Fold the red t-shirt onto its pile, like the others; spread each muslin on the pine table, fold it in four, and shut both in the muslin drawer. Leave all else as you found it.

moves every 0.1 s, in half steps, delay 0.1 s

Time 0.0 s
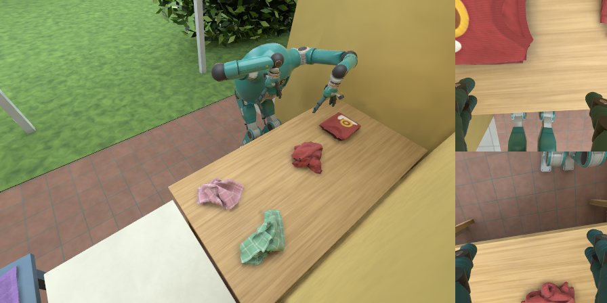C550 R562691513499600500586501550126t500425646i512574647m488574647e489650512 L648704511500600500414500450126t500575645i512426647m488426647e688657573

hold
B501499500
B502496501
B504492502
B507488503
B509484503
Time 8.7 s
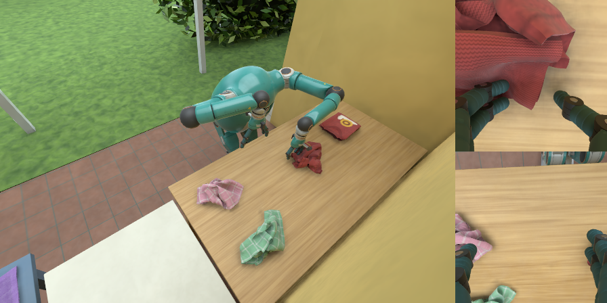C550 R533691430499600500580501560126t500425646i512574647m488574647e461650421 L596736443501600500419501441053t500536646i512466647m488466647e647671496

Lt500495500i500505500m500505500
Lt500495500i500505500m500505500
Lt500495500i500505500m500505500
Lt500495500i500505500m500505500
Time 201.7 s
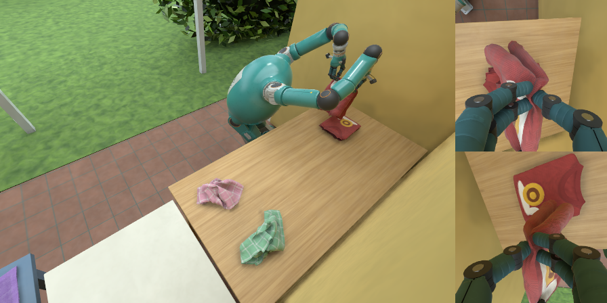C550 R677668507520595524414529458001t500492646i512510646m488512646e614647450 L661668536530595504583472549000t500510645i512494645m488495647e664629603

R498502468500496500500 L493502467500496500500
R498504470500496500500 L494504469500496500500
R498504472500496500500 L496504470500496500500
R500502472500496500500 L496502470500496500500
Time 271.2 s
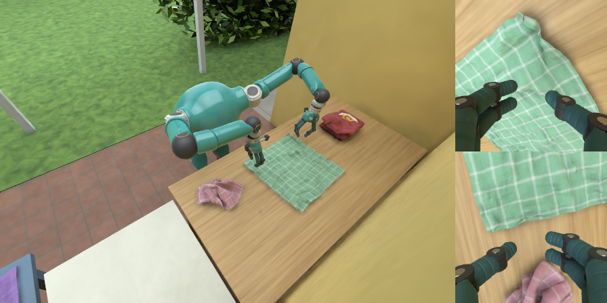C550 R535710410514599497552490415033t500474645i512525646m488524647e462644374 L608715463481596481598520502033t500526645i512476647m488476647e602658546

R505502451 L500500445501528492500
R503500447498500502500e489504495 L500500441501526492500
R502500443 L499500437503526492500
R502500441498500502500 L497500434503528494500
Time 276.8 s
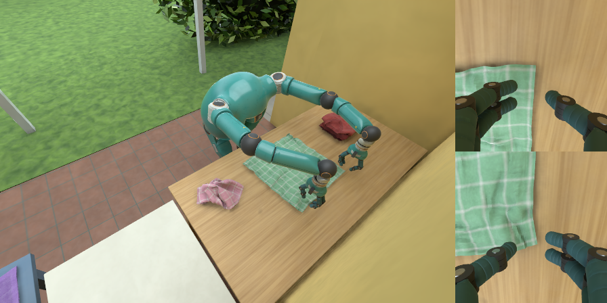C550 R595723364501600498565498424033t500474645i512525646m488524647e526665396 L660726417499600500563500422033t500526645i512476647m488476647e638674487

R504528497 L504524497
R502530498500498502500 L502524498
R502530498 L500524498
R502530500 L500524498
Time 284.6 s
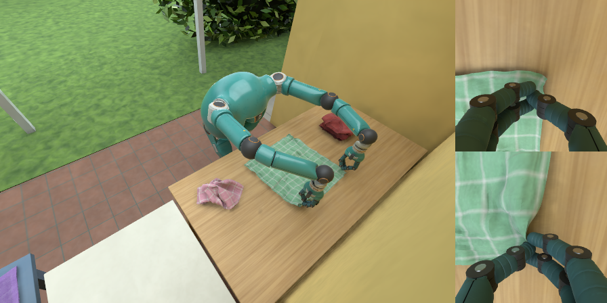C550 R594731365500600500566500425000t500497644i512504647m488497645e525669395 L660731418500600500563500422000t500503644i512497646m488498646e640677489

L488494512t500517501i500483502m500482502
L489498510t500526502i500479502m500475502
L491506507t500525501i500476501m500475501
L493512505t500515500m500484500
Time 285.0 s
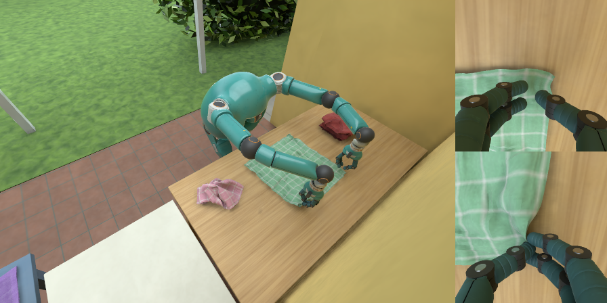C550 R594731365500600500566500425000t500497644i512504647m488497645e525669395 L657730420501600500563500422017t500518645i512485647m488484647e642676492

L494516503i500491499m500492499
L496516501m500498499
L500518500t500499500
L500518500t500499500
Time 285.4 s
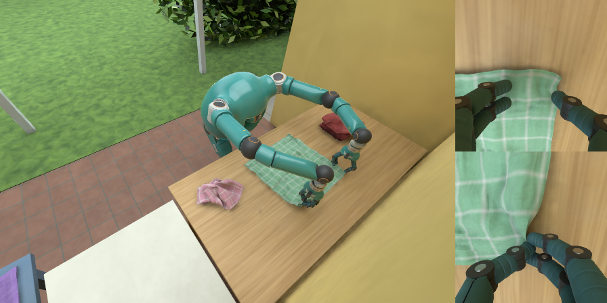C550 R594731365500600500566500425000t500497644i512504647m488497645e525669395 L656733421501600501563500422047t500533645i512469647m488469647e643677494

L500518500
L500516500i500501500m500501500
L500510500
hold
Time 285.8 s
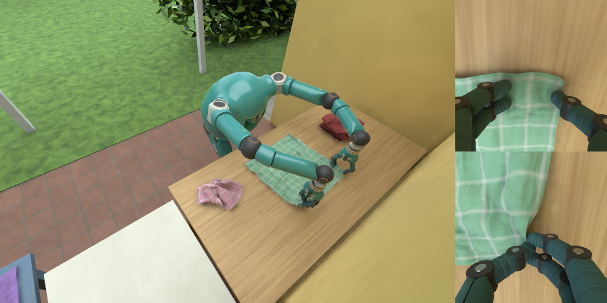C550 R594731365500600500566500425000t500497644i512504647m488497645e525669395 L656736421501600501563500422046t500532645i512469647m488469647e643679494

hold
L500500500
L500502500
L500506500
L500508500
L500508500
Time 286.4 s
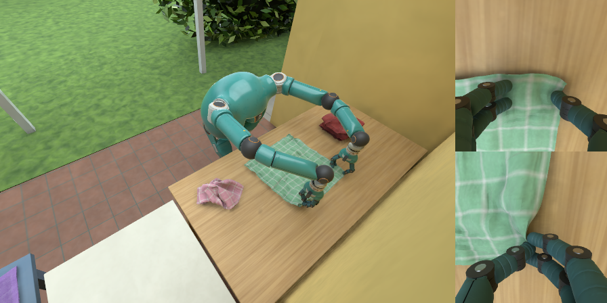C550 R594731365500600500566500425000t500497644i512504647m488497645e525669395 L656737421501600500563500422046t500532645i512470647m488469647e643680494

L500506500
L500508500
hold
Li500499500
hold
Lt500499500
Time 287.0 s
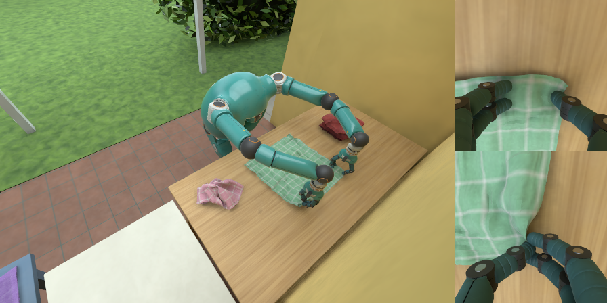C550 R594731365500600500566500425000t500497644i512504647m488497645e525669395 L656738421500600501563500422045t500532645i512470646m488470646e643680494

Li500499501
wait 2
Lt500495500i500504500m500504500
hold
Lt500495500i500504500m500504500
Lt500495500i500504500m500504500
Li500504500m500504500
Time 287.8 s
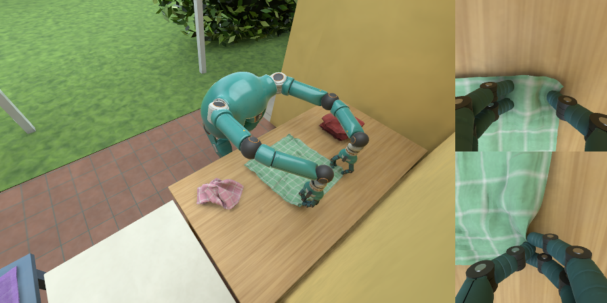C550 R594731365500600500566500425000t500497644i512504647m488497645e525669395 L656738421501600501563500422037t500527645i512473646m488473646e643680494

Lt500496500i500504500m500504500
Lt500496500i500504500m500504500
Lt500496500i500504500m500504500
Lt500496500m500504500
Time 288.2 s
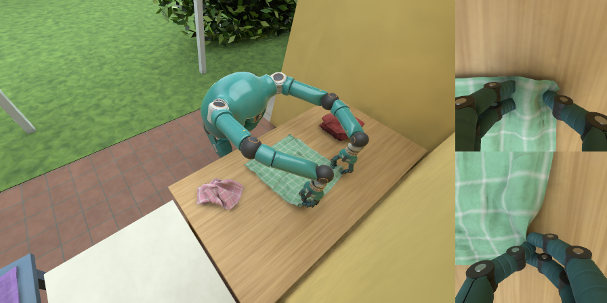C550 R594731365500600500566500425000t500497644i512504647m488497645e525669395 L656738421501600500563500422028t500522645i512477646m488477646e643680494

Lt500496501i500503501m500504501
Lt500496501i500503501m500504501
Lt500496500i500504500m500504500
Lt500494500i500505500m500506500
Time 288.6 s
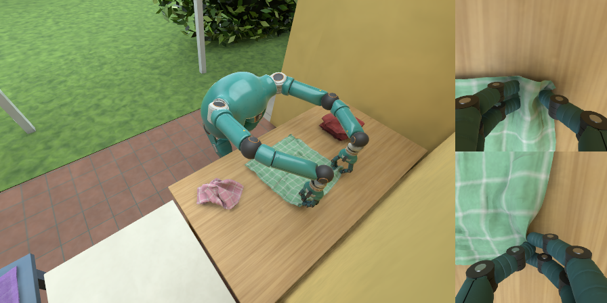C550 R594731365500600500566500425000t500497644i512504647m488497645e525669395 L656738421501600500563500422020t500518646i512480647m488481647e643680494

Lt500494500i500505500
Lt500495500i500504500m500505500
Lt500495500i500505500m500505500
Lt500495500i500505500m500505500
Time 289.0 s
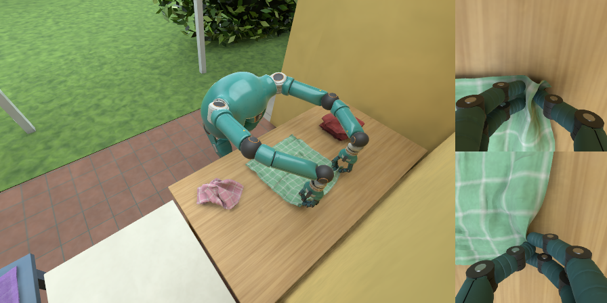C550 R594731365500600500566500425000t500497644i512504647m488497645e525669395 L656738421501600500563500422008t500511645i512486646m488487647e643680494

Lt500495500m500505500
Lt500495500i500505500m500505500
Lt500495500i500505500m500506500
Lt500500499i500505500m500506500
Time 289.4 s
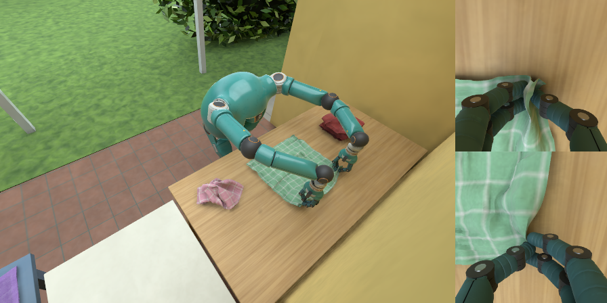C550 R594731365500600500566500425000t500497644i512504647m488497645e525669395 L656738421501600500563500422000t500507646i512490647m488490647e643680494

Lt500500499i500506499m500504499
Li500507499m500502499
Li500507499
Li500502499m500502499
L502510500t500491496i500506497m500508497
Lt500485492i500511494m500513494
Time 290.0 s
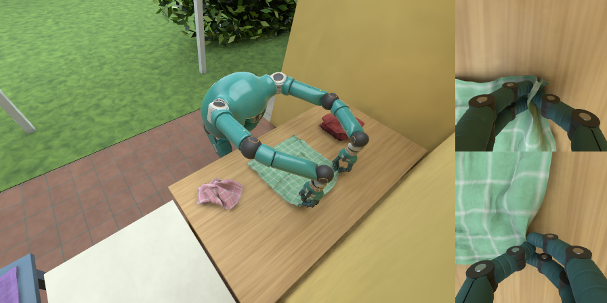C550 R594731365500600500566500425000t500497644i512504647m488497645e525669395 L656738421501600500563500422000t500509646i512494647m488492647e643680494

Lt500480489i500515492m500517492
hold
hold
hold
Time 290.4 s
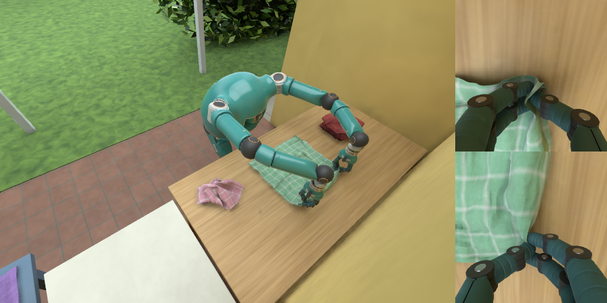C550 R594731365500600500566500425000t500497644i512504647m488497645e525669395 L656738421501600500563500422000t500507645i512495646m488495646e643680494

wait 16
Re498512498
Re497520496
Re497522496
Re497524496
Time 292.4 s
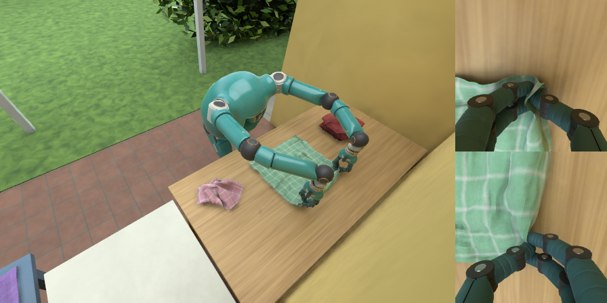C550 R594730365500600500566500425000t500497644i512504647m488497645e525671395 L656738421501600500563500422000t500507645i512495646m488495646e643680494

R496496503 L500498502t500482491
R493478507 L499480504
R489466512 L495462507
R486464516e479488493 L493456511498500502500
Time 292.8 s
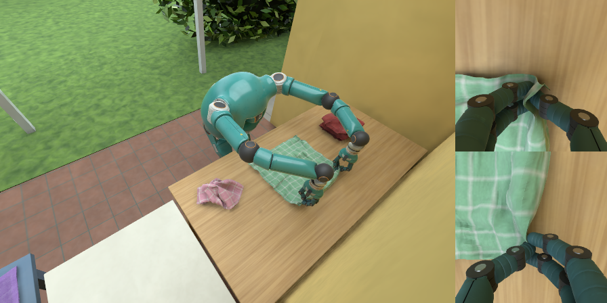C550 R593728366500600500566500425000t500497644i512504647m488497645e524673394 L656736421501600500563500422000t500506645i512495646m488495646e643679494

R485468520 L492458513
R483472521500502498500 L490464514498500500500
R479474523498502498500 L486468518498500498500
R478472527497502496500 L485466522497500496500
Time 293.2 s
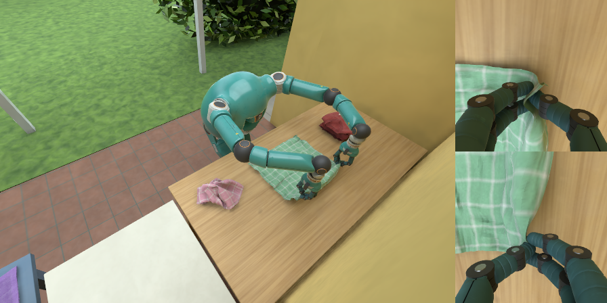C550 R589721370501600499565499424000t500497644i512504647m488497645e518670392 L654727424500600499563499422000t500506645i512495646m488495646e645675497

R476472530497502496500 L483466525495500497500
R474474530495502497500 L480470527495502497500
R474478532496502499500 L478474529496502499500
R474482534498502498500 L478478529496500499500
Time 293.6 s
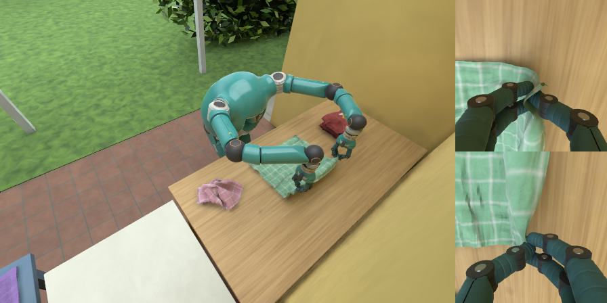C550 R584715377504600495564494424000t500497644i512504647m488497645e509667389 L649720429503600496562495422000t500506645i512495646m488495646e649671504

R474484534498502498500 L478482529496500499500
R474488532495502497500 L480486529497502496500
R474492532495502497500 L480490529497502496500
R472494534495502497500 L480492527495500497500
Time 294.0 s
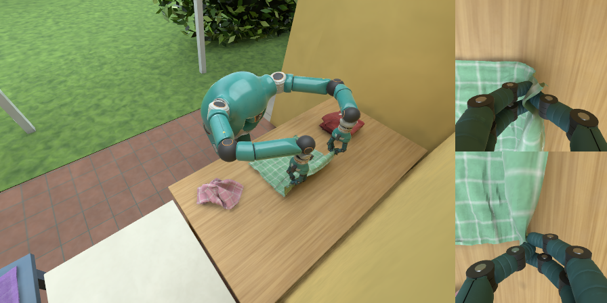C550 R579712383505600493563491423000t500497644i512504647m488497645e502665388 L645717435505600493562491422000t500506645i512495646m488495646e652669512

R473494536495502497500 L478494527495500497500
R473494536497502496500 L478496529495502497500
R472496534497502496500 L478496529496502499500
R473496536495502497500 L480496529496500499500
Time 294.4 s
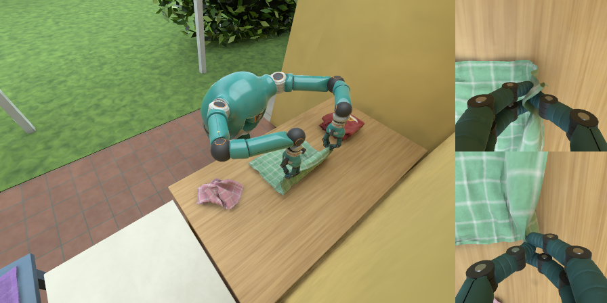C550 R573711390508599489562486422000t500497644i512504647m488497645e495664387 L640715441508599489561486422000t500506645i512495646m488495646e654668518

R473496536495502497500 L480496529495500497500
R473496536495502497500e474486504 L478496527495502497500
R474498534495502497500 L478498527495502497500
R474500534 L480498529495500497500
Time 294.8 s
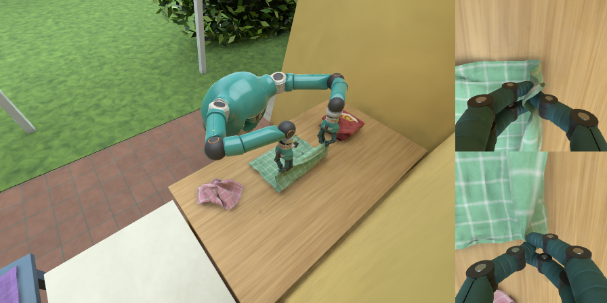C550 R566710399511598485560481422000t500497644i512504647m488497645e489662388 L635714447511598485560482422000t500506645i512495646m488495646e655667524

R474502534497502496500 L480500529496500499500
R474504534497502496500 L480504527496502499500
R476508534497500496500 L480508527496502499500
R476512532499500496500 L482512527494500501500
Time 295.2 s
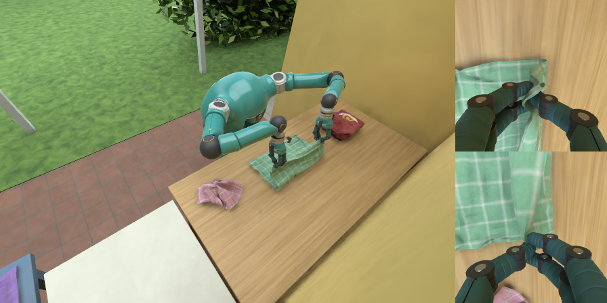C550 R561710405514597482558478422000t500497644i512504647m488497645e484661388 L631714453512598482559478422000t500506645i512495646m488495646e656667529

R476518532499500494500 L482516527494500501500e502494530
R476520532497502494500 L482518527496502501500e502496526
R476522532497502494500 L480518527496502499500
R476524532499500496500 L480522527494502499500
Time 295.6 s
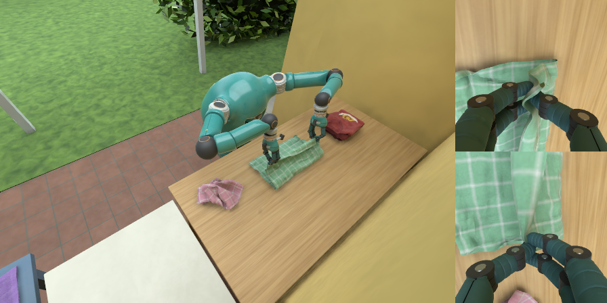C550 R555714413518596480557473422000t500497644i512503647m488497645e480662388 L626718459513597477558474423000t500506645i512495646m488495646e657667535

R480524527499500496500 L483522523
R487518520 L488516516496500501500
R492514513500500498500 L493512511
R494512513498498500500e511534490 L495510509
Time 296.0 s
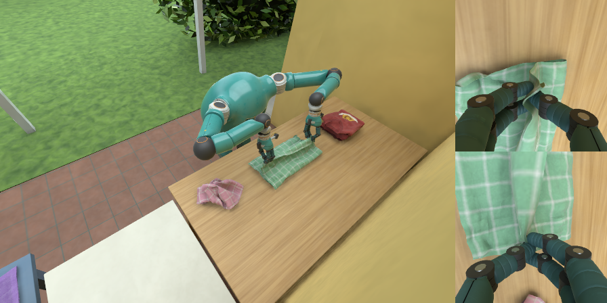C550 R552718418521596480556471422000t500497644i512503647m488497645e477663388 L623722463513596474557471423000t500506645i512495646m488495646e657668539

R496512515496496501500 L493510509498500500500
R493512511500500498500e534626481 L493510509e501504506
R490506503e526634484 L495506507e503502504
R492506497502506498500e513592492
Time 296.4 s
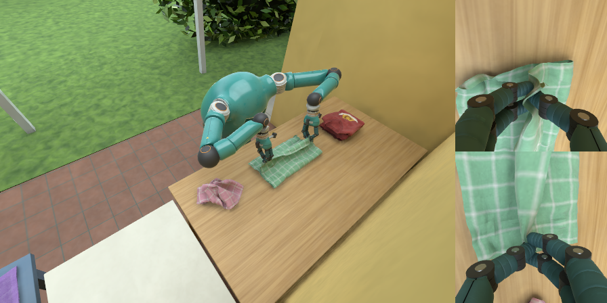C550 R551721421522595479557470424000t500497644i512503647m488497645e481673386 L621724465513595473558470424000t500506645i512495646m488495646e657669541

Re506526499
hold
hold
L500502500
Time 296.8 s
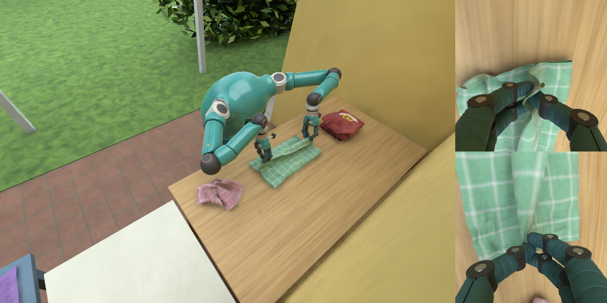C550 R550721421522595478555470422000t500497644i512503647m488497645e483685385 L621724465513595473558470424000t500506645i512495646m488495646e657668541

hold
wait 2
R495508507505500503500e496492501 L495506507500502502500
R490516514507500509500e496486499 L490512514501502504500
R488520516510500511500e500492500 L488516516499502506500
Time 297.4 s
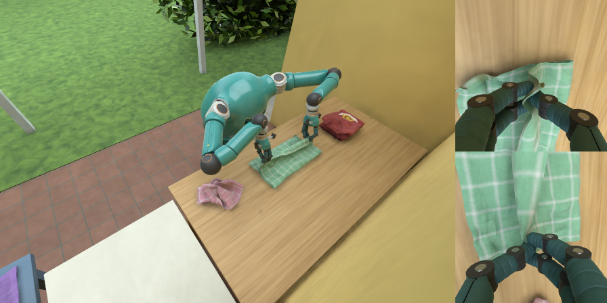C550 R549722421521596480556471422000t500497644i512503647m488497645e483684385 L621725466512595473557471423000t500506645i512495646m488495646e657669542

R490520516510500513500 L488516516499500506500
R490522516510500513500 L490516516501500506500
R488522516510500511500 L490516514501502506500
R488522516508500511500 L490518514501502506500
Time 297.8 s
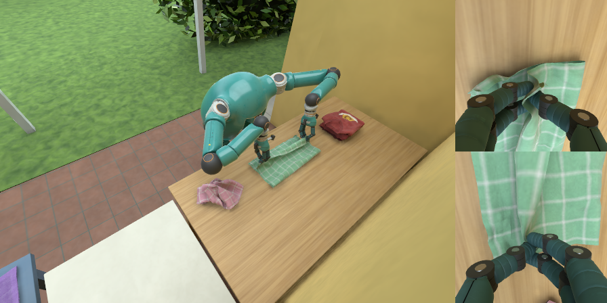C550 R547726425512598486558482420000t500497644i512503647m488497645e484684385 L618728469508596472558473423000t500506645i512495646m488495646e657670545

R488520518508498511500 L490516514
R490520516508500511500 L490516516503500504500
R488520516507500509500 L490518514503500504500
R488522516507500509500 L489518512503500504500
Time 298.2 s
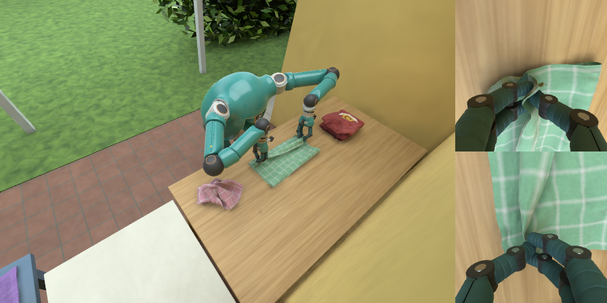C550 R544731428504600492559491420000t500497644i512504647m488497645e486687385 L616732472505596473558475423000t500506645i512495646m488495646e658671547

R490520516507500509500 L491516511
R493512509 L495510507
R498504502502500502500
R500500500
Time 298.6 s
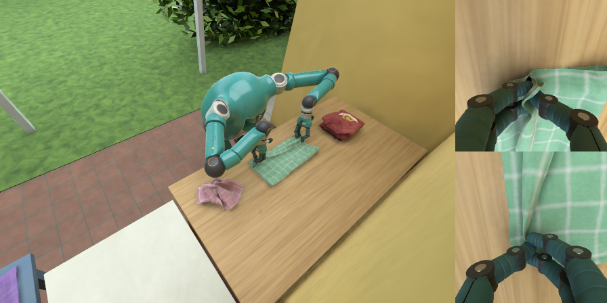C550 R542734431499600496560498420000t500497644i512504647m488497645e487690385 L614735474503597474559477422000t500506645i512495646m488495646e658672548

hold
Li500514493
Rt500509494i500490494m500495496 Lt500489493i500509495m500508495
Rt500495499i500504498m500510500 Lt500503498i500496499m500496499
Rt500482502i500516500m500516501 Lt500515501i500485501m500485501
Rt500479503i500519501m500522502 Lt500518502i500483501m500482501
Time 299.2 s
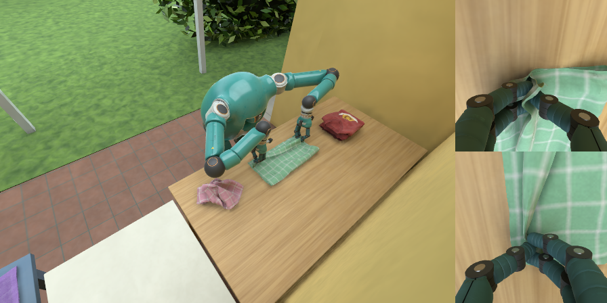C550 R542734431498600497560499420000t500497643i512504646m488499644e487690385 L614735474503597474559477422000t500506644i512494645m488495645e658672548

Rt500483502i500516500m500519502 Li500486501
Rt500493501i500507500 Li500493500
Rt500498500 Lt500502500m500498500
hold
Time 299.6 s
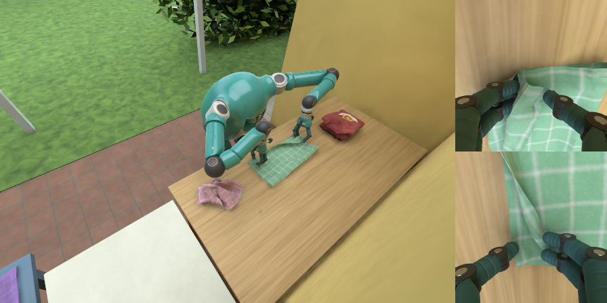C550 R542734431498600497560498420028t500476645i512522646m488520646e487690385 L614735474503597474559477422028t500523646i512478646m488478646e658672548

hold
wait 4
R498490502 L495492505506500501500
R497480505502502498500 L491482511514500502500
R497476505504502499500 L489478512516502502500
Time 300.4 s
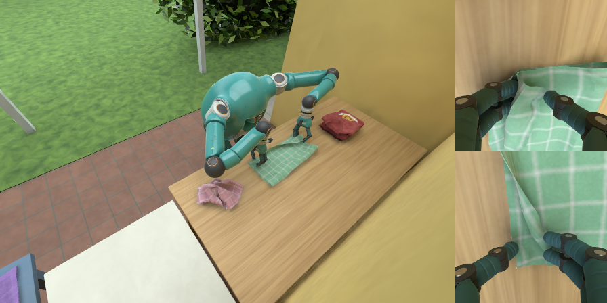C550 R542734431498600497560498420029t500476645i512523647m488522646e487689385 L613734475503597476559479422029t500524645i512478646m488478646e658672547

R496474503502502502500 L487476510514502502500
R498474502502504502500e504474501 L487474508514502502500
R498474502502504502500e498466500 L489472508512504500500
R500474500e498466500 L487470506512504500500
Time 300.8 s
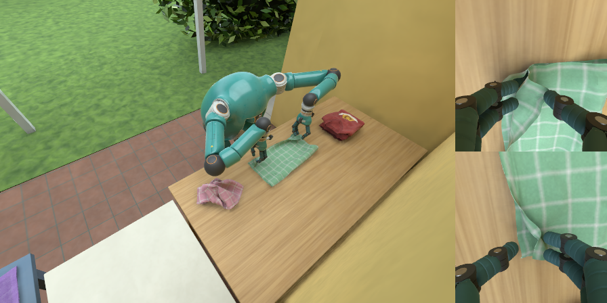C550 R541729432498600499558500419029t500476645i512523647m488522646e487685385 L611730477501599486558488420029t500524645i512477646m488478646e658670542

R500474500500502502500e504472501 L487472506512504500500
R500484500e504482501 L492482503508502501500
R500496500500502502500
hold
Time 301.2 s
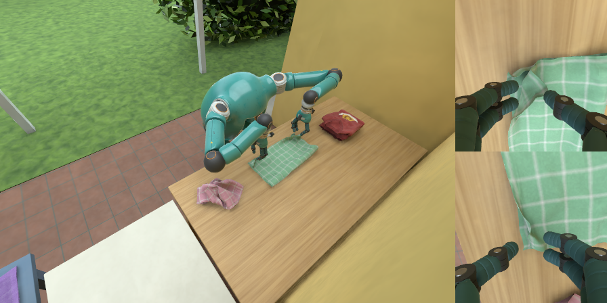C550 R541723432497600499557501418029t500476645i512523647m488522646e487679385 L608724478500600494556495417029t500524645i512477646m488478646e657667538

hold
hold
hold
hold
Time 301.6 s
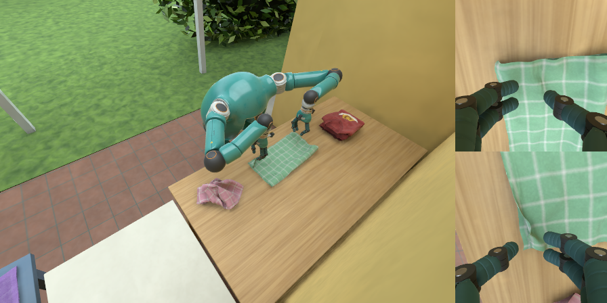C550 R541723432496600499556502417029t500476645i512523647m488522646e487679385 L608723478500600495556496417029t500524645i512477646m488478646e657667538

hold
hold
hold
hold
R511492480500514498500t500495500i500505500m500506500 L482494490500512500500t500506500i500495500m500494500
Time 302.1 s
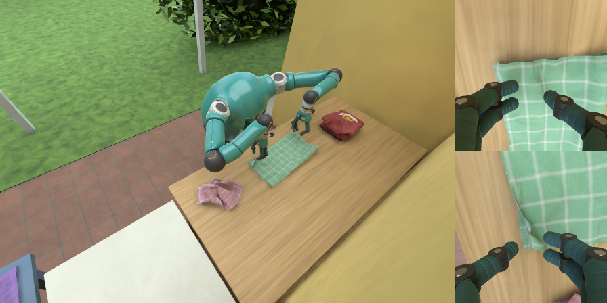C550 R541723432496600499556502417029t500476645i512523647m488522646e487679385 L608723478500600495556496417029t500524645i512477646m488478646e657667538

R522486458500526498500t500492500i500508500m500508500 L465486479502522500500t500508500i500492500m500492500
R527484450500532498500 L456484472504526497500e491492433
R526486452500532498500 L456486472502526498500e485488433
R526488454500532498500 L454490472502528500500
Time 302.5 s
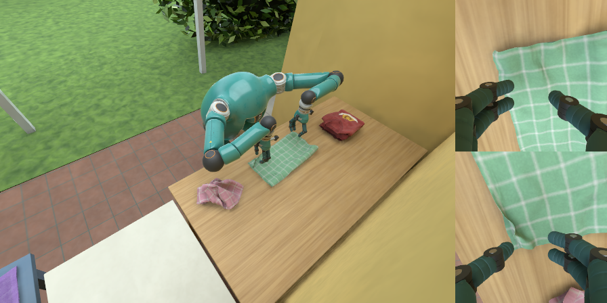C550 R545721425497600500542501409042t500470645i512529647m488529646e486679385 L602721474500600496545496411043t500530646i512471646m488471646e656667528

R524490458500532498500 L451492470502528500500
R523494460500532498500 L451494468502526500500
R521494463500534498500 L451494466502526500500
R520496469500532498500 L449494467502526500500
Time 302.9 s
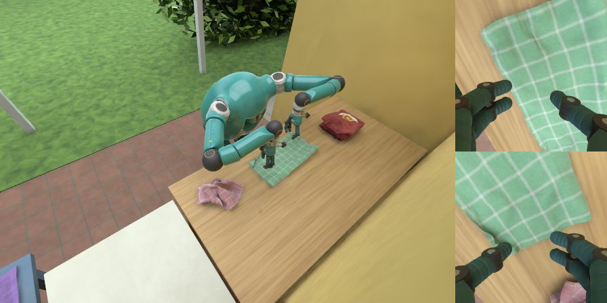C550 R550719417498600501522501403045t500468645i512530647m488530646e485678385 L594719469500600497528497404045t500532645i512469646m488470646e652666513

R518496471500532498500 L447496467502528500500
R517498475500532498500 L447498467502528500500
R515500478498530498500 L447500465502528500500
R515502480498528498500 L444502463500530500500
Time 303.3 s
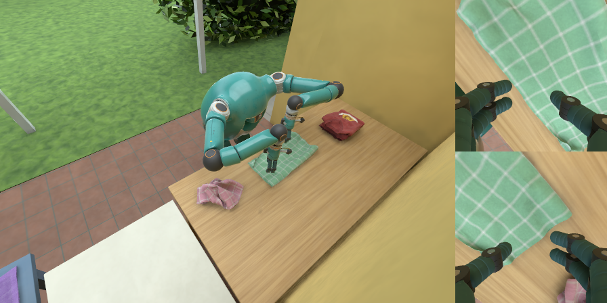C550 R555718410499600501495501400045t500468645i512531647m488530646e486678385 L581718460500600500506500400045t500532645i512469646m488470646e645666499

R516504482500526498500 L442504464500530500500
R518506483500526500500 L440508460500532500500e452502446
R516508486500526500500 L440510458500532500500e448498449
R516512488500526500500 L438512458498532500500e444504449
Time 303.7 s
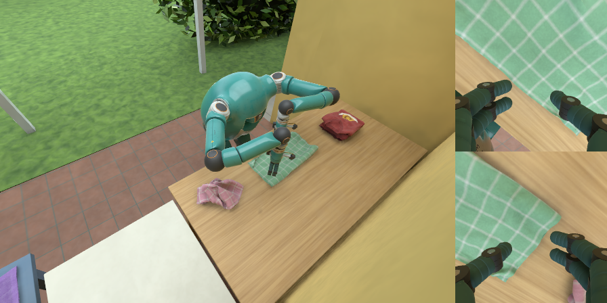C550 R558719406500600500474500403045t500468645i512531647m488530646e488678385 L569719452500600500483500402045t500532645i512469646m488470646e635667486

R517514490500526500500e512500500 L435512457498532500500
R517516494500526500500 L435516455500532500500
R517516494500526498500 L433518453500532500500
R516522498500526500500 L431520453498532502500
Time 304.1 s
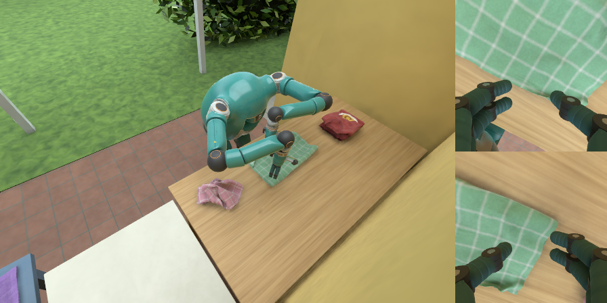C550 R562722404500600500456500410045t500468645i512531647m488530646e491679385 L555722442501600500459501409045t500532645i512469646m488470646e621668474

R514520500500524500500 L435518457498530502500
R508512501500514500500 L460512473498518500500
L486504490498506500500
hold
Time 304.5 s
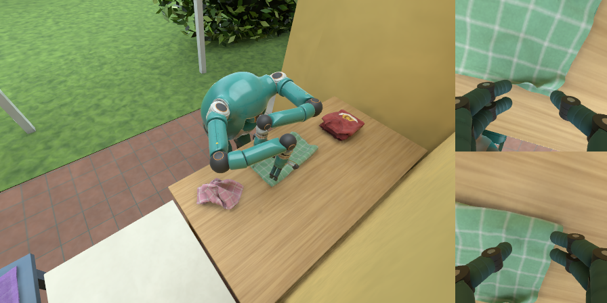C550 R565726403500600501442500419045t500468645i512531647m488530646e493681385 L543726433500600500442500419045t500532645i512469646m488470646e609671467

hold
R501510496500502500500 L503510494
R501520494 L506518487
R501526496 L506524487
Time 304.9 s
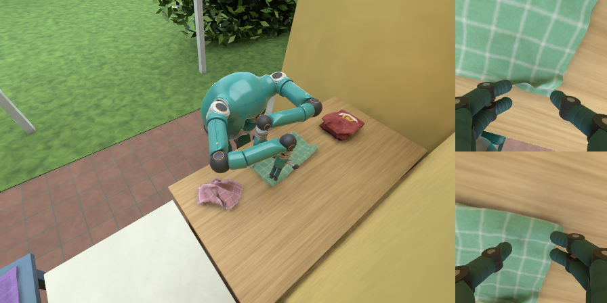C550 R565726403500600500441500419045t500468645i512531647m488530646e493681385 L543727432500600500441499419045t500532645i512469646m488470646e609671467

R502524498 L505524489
R500526498 L503526494
R500526498 L502526498
R500528500 L500526500
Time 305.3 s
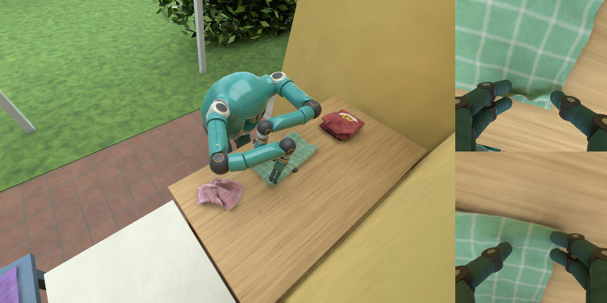C550 R565731402500600501441500419045t500468645i512531647m488530646e493684385 L544731430500600500442500419045t500532645i512469646m488470646e609675467

R500526502 L500526500
R500516500 L500516500502500500500
hold
hold
